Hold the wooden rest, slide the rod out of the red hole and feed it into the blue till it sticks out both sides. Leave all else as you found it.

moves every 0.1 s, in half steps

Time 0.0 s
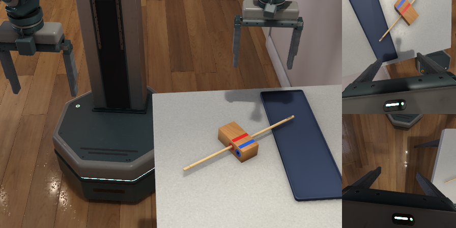C542 R423666451500600500600500491128e356610502 L557674486500600500400500509128e592619562

R498498502500500500476 L498498502500500500488
R504498502500504498500 L496498500502498500500
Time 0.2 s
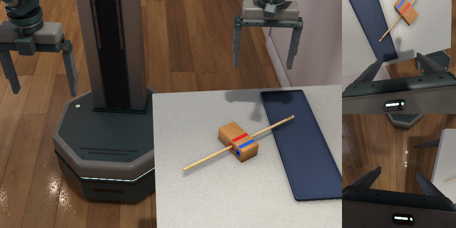C542 R423666451500600500600500491114e356610502 L557674486500600500400500509115e592619562

R514500503500510496460 L492500493504496500478
R534504502503520490477 L487502481508490501500
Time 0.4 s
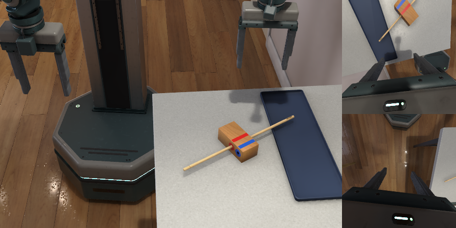C542 R425666451501600501599499487080e356610502 L556674485500600502400500508104e592619561

R554506502505532484469 L482506469512484503488
R578508501505544478500 L475508456516478503500
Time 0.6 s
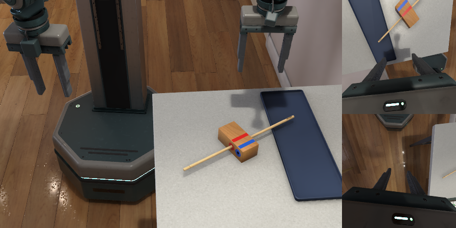C542 R431667451507600502597494476057e358611501 L555675481498600506400498502092e590617557

R596510500508556474476 L469512446522474505488
R608512501508564470500 L464512440524470506500
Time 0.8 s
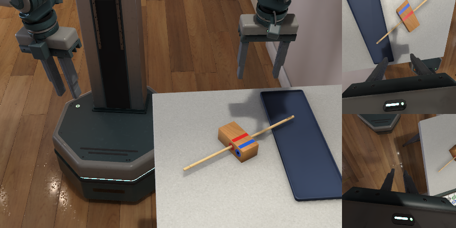C542 R437667451513599502593489464032e361613500 L553676478497599511400497496080e587616549

R614514499508568468500 L462514435526468506500
R614512499508568468500 L462514435526468506500
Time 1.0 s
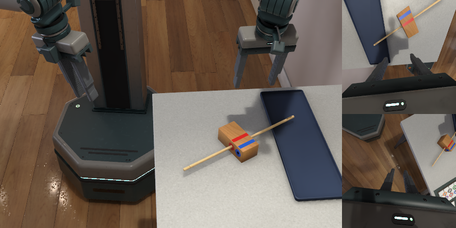C542 R450669451524597501578481440033e365616500 L549678470492597521402496483080e582615540

R614512499508568468500 L462514435526470506500e424496399
R610512497508566468500 L462516437524470506500e420500403
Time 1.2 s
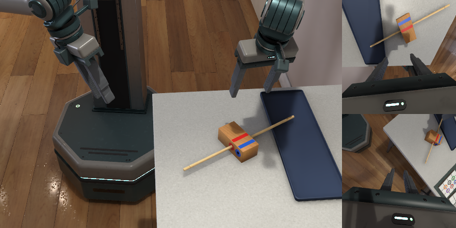C542 R461671450533594498562477425033e367619499 L546679464488595528404495473080e575614531

R606518497508564468500 L462518439522470503500
R598522496506560470500 L466524442520472503500
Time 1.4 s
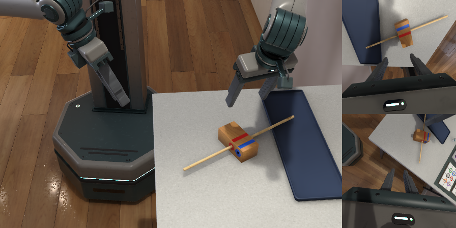C542 R470673450541591493543474414033e370622499 L543681458483593534407496464080e568614522

R592524496506556472500 L468526444520474503500
R580524495506550476500 L471528452518478503500
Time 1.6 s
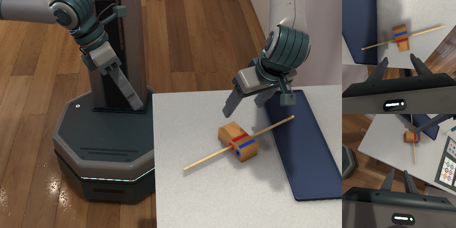C542 R479675449546588487525473407033e373625499 L540684453479590538410497456080e561617515

R570522497505542480500 L473524460516480503500
R552516499503532484500 L480520471510484501500
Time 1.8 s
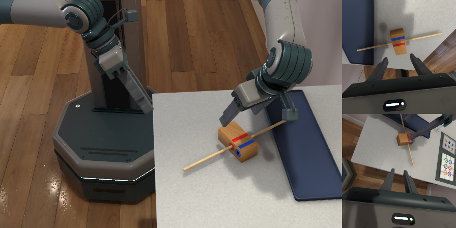C542 R485677449549586483512474404033e376627499 L538687449475588541413499451080e553620508

R534510500501522488500 L485512481506490500500
R518504501501514492500 L491506491504494500500
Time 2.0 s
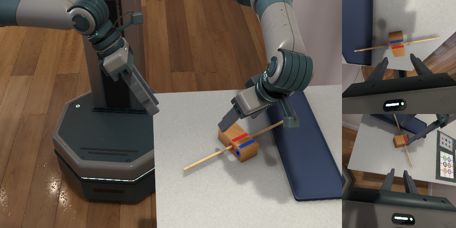C542 R488678449550584480505474403033e377628499 L537688447474587542415499448080e548622505

R508502503
hold
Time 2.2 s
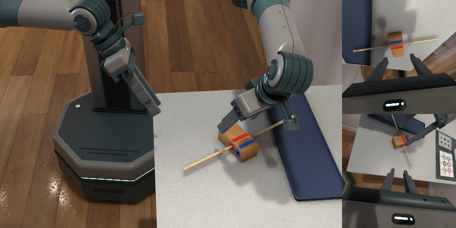C542 R488679449551584479502475403033e377629499 L537688447473586543415500447080e546623503

hold
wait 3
R498496504 L496496506
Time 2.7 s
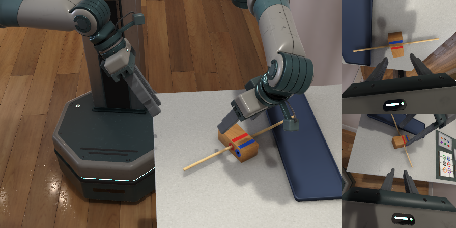C542 R489679449551584479503475403033e377629499 L537688447473586543415500447080e546623503

R496494504 L495494508
hold
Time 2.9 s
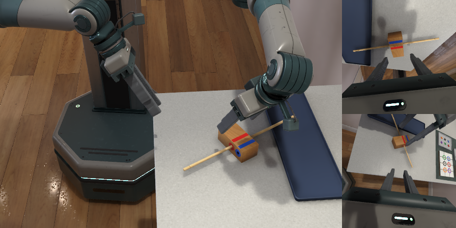C542 R488679449551584479503475403033e377629499 L536688447473586543415500447080e546623504

hold
hold
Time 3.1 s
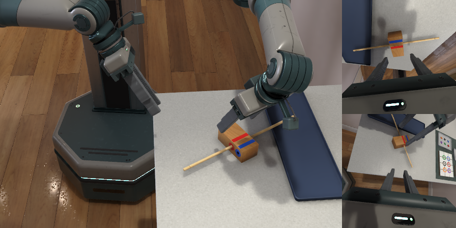C542 R488678449551584479503475403033e377629499 L536688447473586543415500447080e547623504

L498498506
L495508508
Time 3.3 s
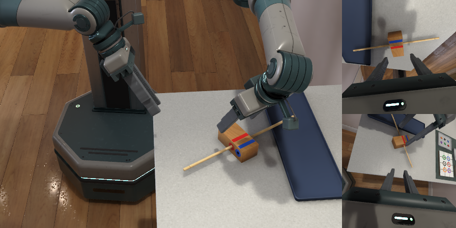C542 R488678449551584479503475403033e377629499 L536688447473586543415500447080e547623504

L495522510
L493542516
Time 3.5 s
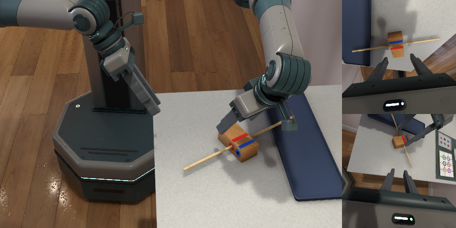C542 R488678449551584479503475403033e377629499 L536690448473587543415500447080e548623504

L493558520
L491562521e512526507
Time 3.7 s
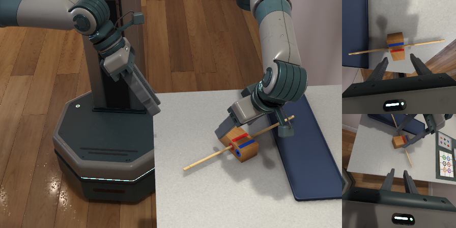C542 R488678449551584479503475403033e377629499 L536695449474586543415500448080e549626505

L491556521498500498500
R498498504 L489542517
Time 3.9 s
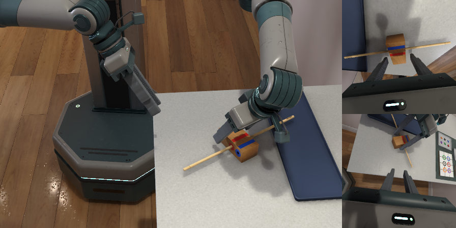C542 R488678449551584479503475403033e377629499 L535701451474587543415500448080e551627507

L493526514
L495512508500500500500
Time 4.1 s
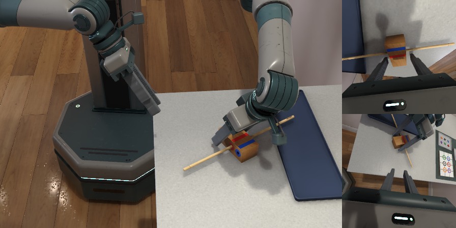C542 R488678449551584479503475403033e377629499 L534704452474587542415500448080e552628508

hold
hold
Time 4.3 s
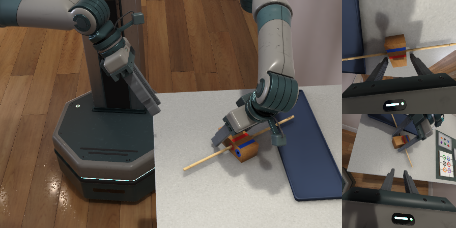C542 R488678449551584479503475403033e377629499 L534704452474587543415500448080e552629508

L498498504500500500460
L498496504500500500460
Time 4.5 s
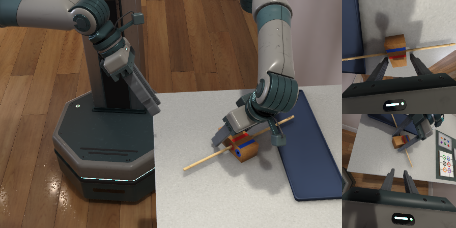C542 R488678449551584479503475403033e377629499 L534704452474587543415500448063e552629508

L498496504500500500460
L498496502500500500460
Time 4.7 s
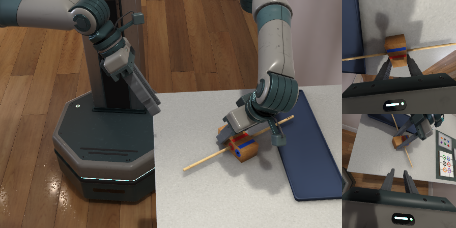C542 R488678449551584479503475403033e377629499 L534704452474587543415500448049e552629508

L498498502500500500490
L498498502500500500490
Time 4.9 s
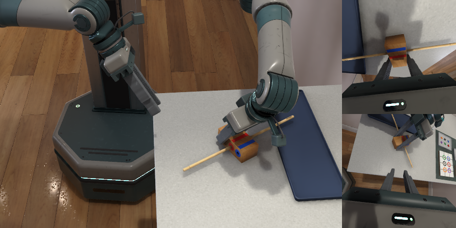C542 R488678449551584479503475403033e377629499 L534704452474587543415500448049e552629507

L498498504498500500490
hold
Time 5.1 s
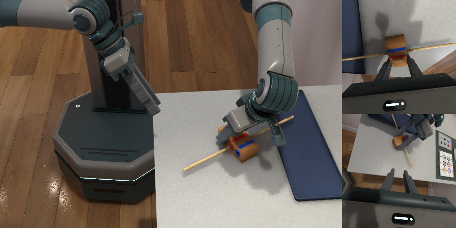C542 R488678449551584479503475403033e377629499 L534704452474587542415500448049e552629508

L500496504500500500500
hold
hold
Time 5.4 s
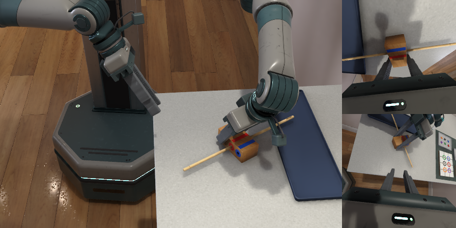C542 R488678449551584479503475403033e377629499 L534704452474587542415500448049e553629508

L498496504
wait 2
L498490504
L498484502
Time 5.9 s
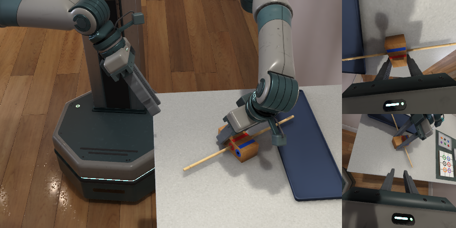C542 R488678449551584479503475403033e377629499 L534704452474587543415500448049e553629508

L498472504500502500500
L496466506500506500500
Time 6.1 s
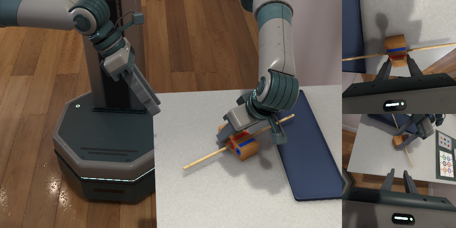C542 R488678449551584479503475403033e377629499 L534702452474587543415500448049e553628508

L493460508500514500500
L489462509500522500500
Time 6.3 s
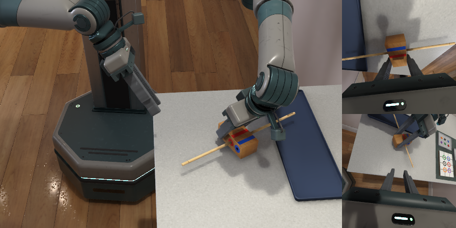C542 R488678449551584479503475403033e377629499 L534699452476587543413500451050e553626508

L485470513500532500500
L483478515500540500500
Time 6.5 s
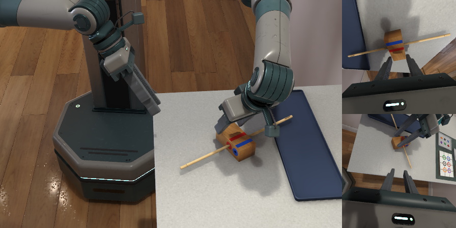C542 R488678449551584479503475403033e377629499 L533696453479587545409500459051e552625507

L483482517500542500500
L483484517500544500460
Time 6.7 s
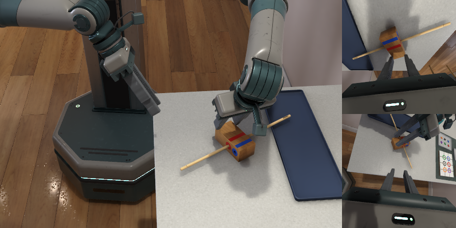C542 R488678449551584479503475403033e377629499 L531695454486587548404500471039e551624507

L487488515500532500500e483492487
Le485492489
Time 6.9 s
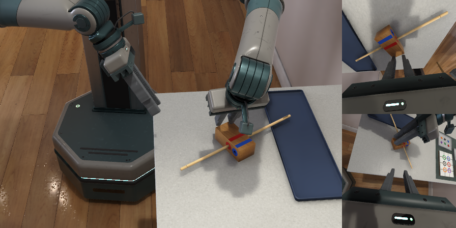C542 R488678449551584479503475403033e377629499 L530694455491587549401500483007e550623506

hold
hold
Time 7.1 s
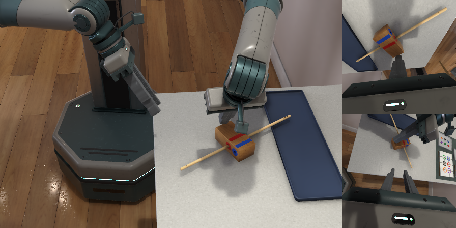C542 R488678449551584479503475403033e377629499 L530694456492587549401500485000e550622506

hold
L498498502500496500540
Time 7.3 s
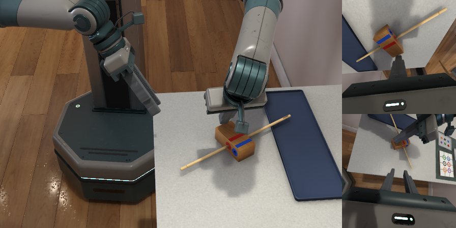C542 R488678449551584479503475403033e377629499 L530694456492587549401500485000e550622506

L500498502500490500540
L500498500500480500540
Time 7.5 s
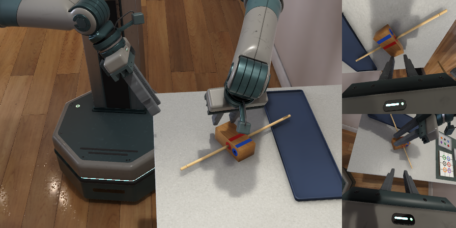C542 R488678449551584479503475403033e377629499 L530694455491587549402500481042e550622506

L502500500500470500540
L502500498500464500540
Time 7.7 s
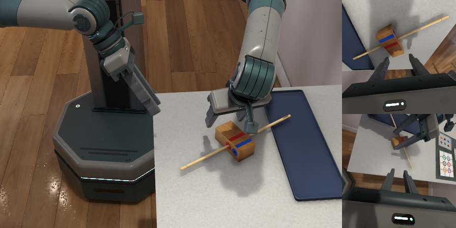C542 R488678449551584479503475403033e377629499 L530694455486587548404500472082e551622507

L504502496500460500512
L504506496500462500500
